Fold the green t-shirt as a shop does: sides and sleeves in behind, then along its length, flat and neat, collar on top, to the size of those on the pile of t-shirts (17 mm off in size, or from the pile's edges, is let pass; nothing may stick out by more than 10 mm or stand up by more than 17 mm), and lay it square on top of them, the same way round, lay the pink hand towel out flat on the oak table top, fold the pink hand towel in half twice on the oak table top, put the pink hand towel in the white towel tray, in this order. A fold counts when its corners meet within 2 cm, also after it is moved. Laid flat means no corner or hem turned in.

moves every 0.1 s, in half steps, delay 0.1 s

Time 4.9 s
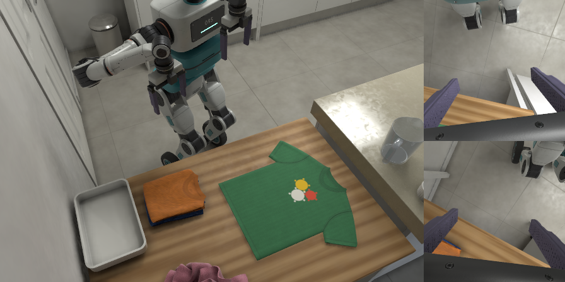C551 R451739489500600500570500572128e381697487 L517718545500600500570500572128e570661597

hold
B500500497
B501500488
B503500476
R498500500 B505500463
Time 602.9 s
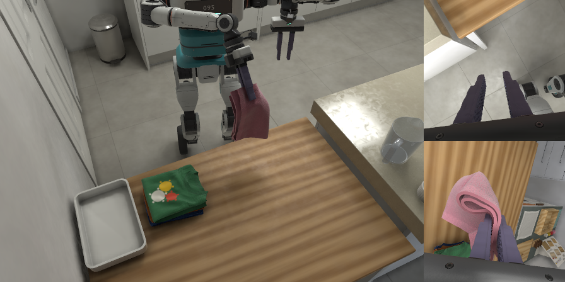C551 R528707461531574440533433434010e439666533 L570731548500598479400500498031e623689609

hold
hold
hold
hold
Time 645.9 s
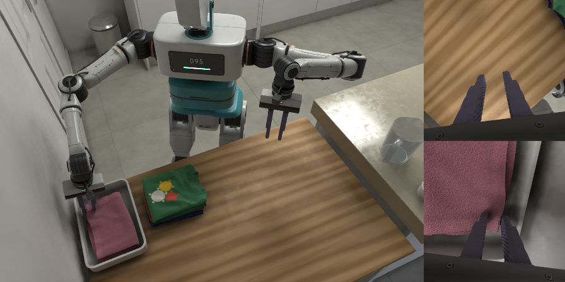C551 R377782395483598493409481462024e370701471 L547731437495598480403500524031e614689482

hold
R498498500
R498494500
R500488498
R500484498500500502504
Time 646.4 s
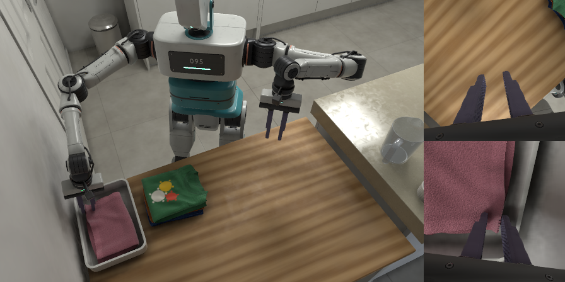C551 R377781395483598493409481462024e370701471 L547731437495598480403500524031e614689482

R500480500
R500478502500500500506
R500478502
R500478502500500500509
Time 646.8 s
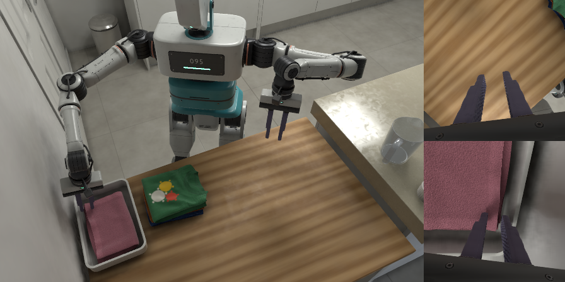C551 R377777394482598493409481462024e370699471 L547731437495598480403500524031e614689482

R502480502
R502482502
R500486502
R500490500
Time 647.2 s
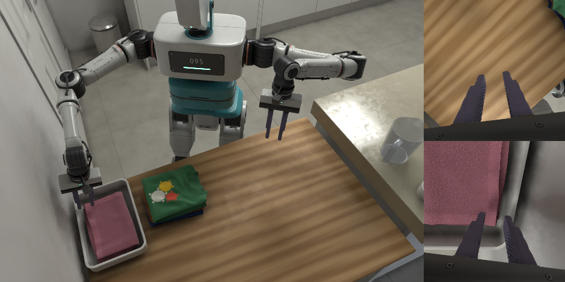C551 R377773395482598493409481462033e369697472 L547731437495598480403500524031e614689482

hold
hold
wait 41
R498502500500500500497
R496504501500500502500
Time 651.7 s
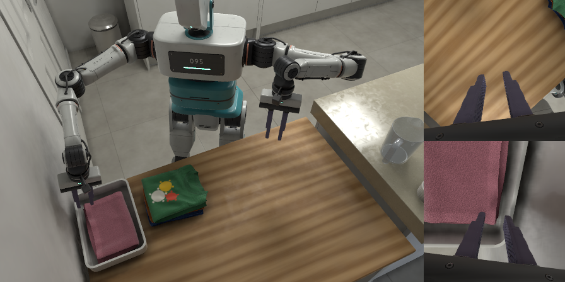C551 R377772395482598493409481462033e369697472 L547731437495598480403500524031e614689482

R494508503498500502500
R494510503498500502480
R492512501499500504500
R492512499499500504495
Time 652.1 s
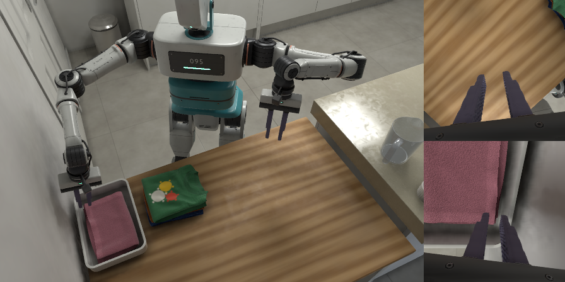C551 R376773395481598492410479462012e368697472 L547731437495598480403500524031e614689482

R492512501
R492510503498500502495
R494508503
R496506501498500502500
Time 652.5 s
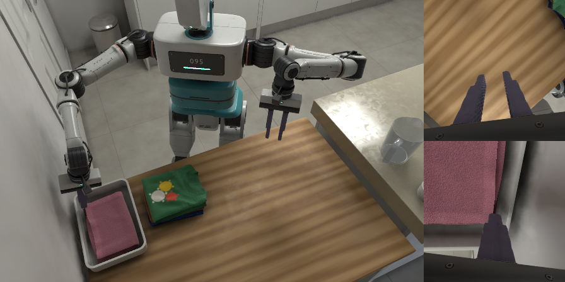C551 R374776395479597491410477462000e368698473 L547731437495598480403500524031e614689482

R498504498
R500506500
R500508500
R500510500
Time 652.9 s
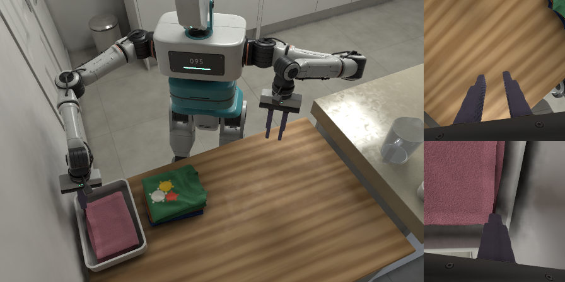C551 R374777396478597490411476463000e368699473 L547731437495598480403500524031e614689482

R500510500
R500512500
R500512500
R500514500
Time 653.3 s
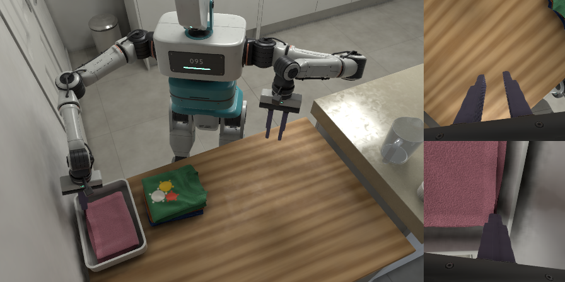C551 R374779396478597490411476463000e368700473 L547731437495598480403500524031e614689482

R500514500
R500512500
R504508501502500500500
R508504503502500498500
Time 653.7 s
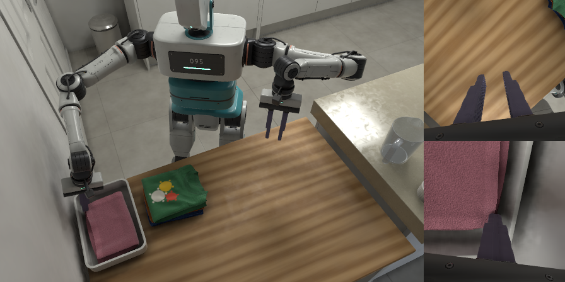C551 R374782396478597490411476463000e368701473 L547731437495598480403500524031e614689482

R508502503
R505502503
R502502502
hold
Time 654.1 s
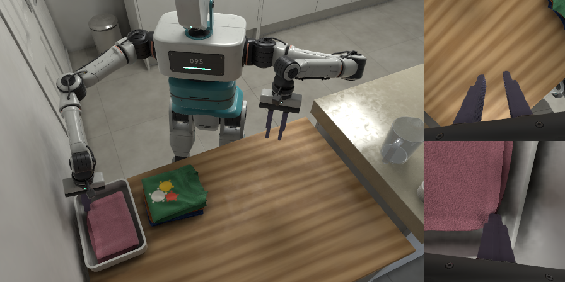C551 R375783396479597491410477462000e368701473 L547731437495598480403500524031e614689482

hold
R502496502
R502492502
R500486500
R500482498500500498510
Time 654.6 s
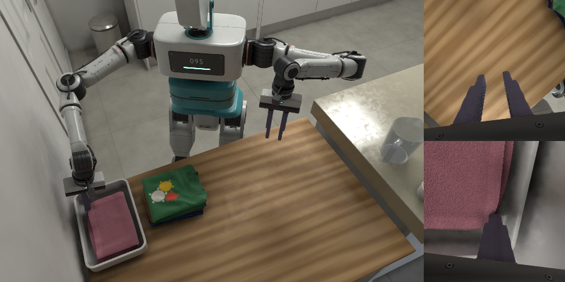C551 R376782396479597491410477462000e368701473 L547731437495598480403500524031e614689482

R502478500502500498508
R502478500502500500518
R504478497500500500500
R504476497500500498520
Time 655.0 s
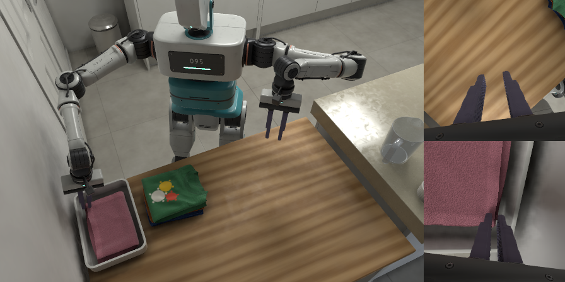C551 R376778396480598492410478462010e368699473 L547731437495598480403500524031e614689482

R502476500502500498500
R502478500502500498514
R506480497502500498500
R504480497502500498504
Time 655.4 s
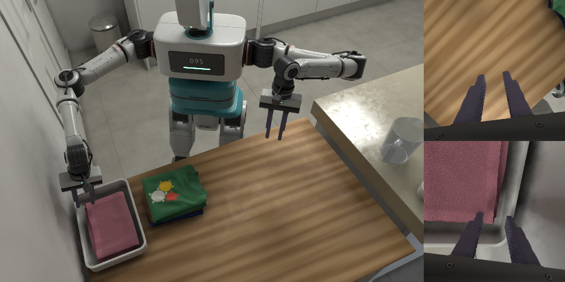C551 R377773396481598492410479462041e368697473 L547731437495598480403500524031e614689482

R502484500
R502490500
hold
hold
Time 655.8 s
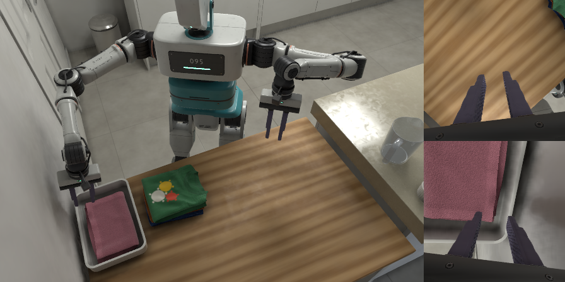C551 R377769396482598493410481462045e368696473 L547731437495598480403500524031e614689482

R500500500
hold
R500498500500500500505
R504490497
R507480495500500498514
R515468490
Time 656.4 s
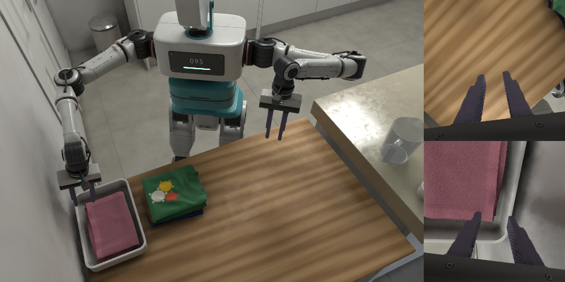C551 R377768395482598493410481462050e369695472 L547731437495598480403500524031e614689482

R520460483499500496516
R525456476493498493500
R531458474485498492516
R534460469481498491500
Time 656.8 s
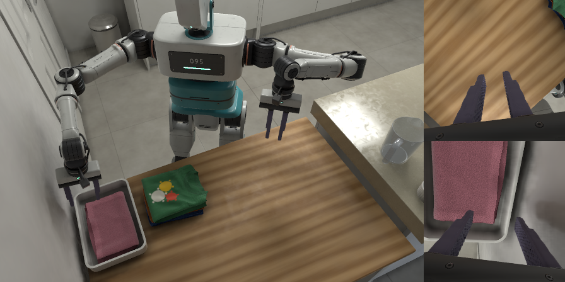C551 R382760392485598491409483462075e370692471 L547731437495598480403500524031e614689482

R538462466480496489517
R539464464478496487500
R537466465478496489513e491488511
R534466467480496489500e493490509
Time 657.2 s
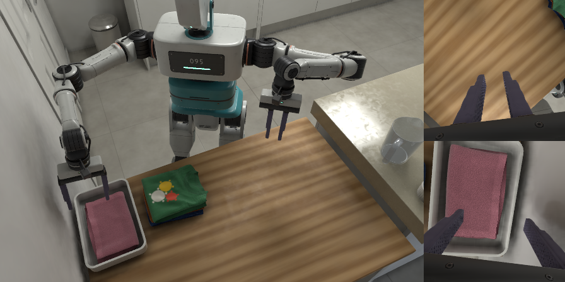C551 R390752385494597475409484462108e369691472 L547731437495598480403500524031e614689482

R532468471483496490507
R525478478485498492500
R518486483489498493500
R509492491
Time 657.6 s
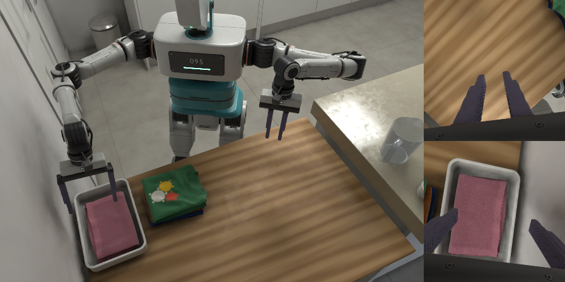C551 R396745379501593463409486462128e368689473 L547731437495598480403500524031e614689482

hold
hold
hold
R500498512500502500500 L500500500500500500504
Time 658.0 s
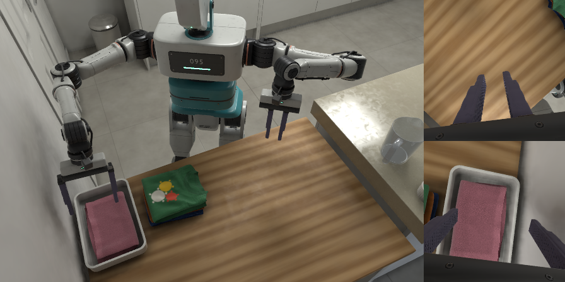C551 R398744378503592461409486462128e368689474 L547731437495598480403500524031e614689482

R500496526502502500500 L500500500500500500515
R500492542502504500500
R501490554504506499500 L500500500500500500528
R503488564506506499500
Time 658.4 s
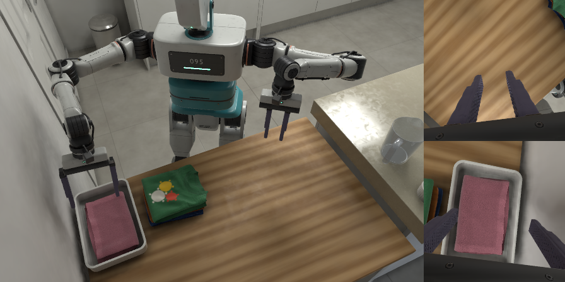C551 R398743384502592461408487464128e365689477 L547731437495598480403500524052e614689482

R501486568506506499500 L500500500500500500513
R502486570506506499500
R502486570506506497500 L500500500500500500513
R502486570506506497500
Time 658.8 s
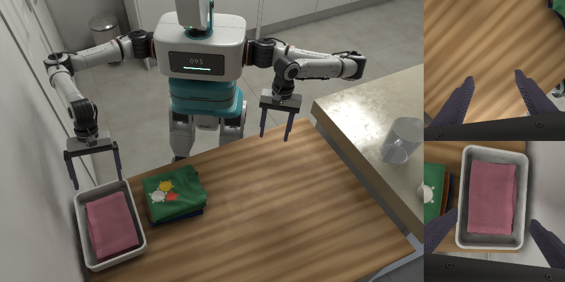C551 R398740399501593465406488468128e359688485 L547731437495598480403500524083e614689482

R502488570508506499500 L500500500500500500513
R502488570508506499500
R502486570506506499500 L500500500500500500513
R502486570506506497500e483488541
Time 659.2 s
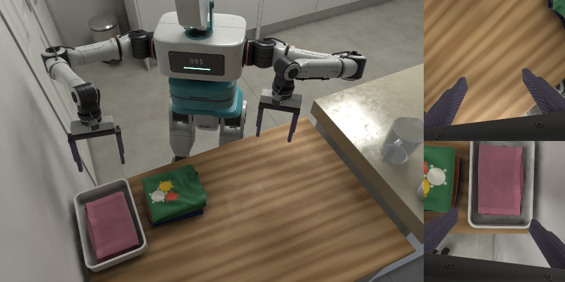C551 R399737417500595469404491472128e353687496 L547731437495598480403500524112e614689482

R502486570508506497500e485490538 L500500500500500500511
R503488566508506499500 L500500500
R502490558506504499500 L500500500500500500505
R500492546504504499500
